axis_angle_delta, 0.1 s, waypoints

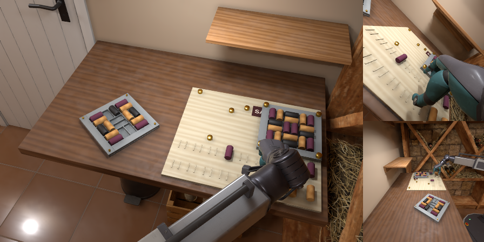R 567 -522 932, 11 0 -99, 99 -8 11, 39, tips 15 8 122, 15 87 123, 6 36 86, -9 32 78, -18 32 70. Base. Camera 42 -300 1725, 66 1 -75, 1 -100 0

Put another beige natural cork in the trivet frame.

position: -1.6 -2.8 0.0; rotation: -0.21 0.29 0.93 1.2; gripper: 3.7; thumb: 0.0 0.0 0.0; index: 0.0 -0.1 0.0; middle: 0.0 0.0 0.0; ring: 0.0 0.0 -0.1; little: 0.0 0.0 0.0
base: 0.0 0.0 0.0
